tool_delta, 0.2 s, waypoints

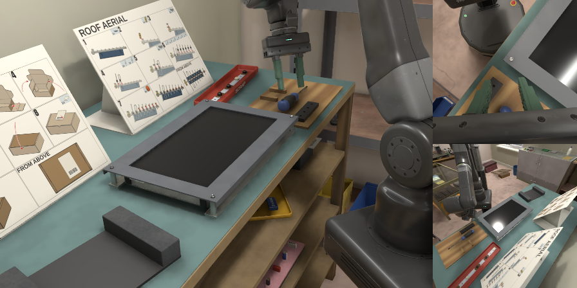R 169 438 1139, 10 91 -39, -98 2 -22, 41. Base. Camera 549, -2 47 88, 100 4 0

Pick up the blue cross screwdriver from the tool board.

R488493495525508451500 B500500500
